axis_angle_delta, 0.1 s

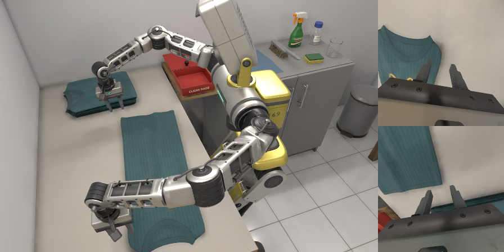R 513 -299 869, -14 0 -99, 99 -1 -14, 44. L 518 331 868, -14 0 -99, 99 -1 -14, 44. Base. Camera 407 828 1748, -15 -72 -68, -98 21 -1

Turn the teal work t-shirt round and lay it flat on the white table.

right position: -0.1 0.6 0.1; rotation: 0.00 -0.01 1.00 1.6
left position: -0.5 -0.5 0.2; rotation: -0.04 -0.17 0.98 1.6
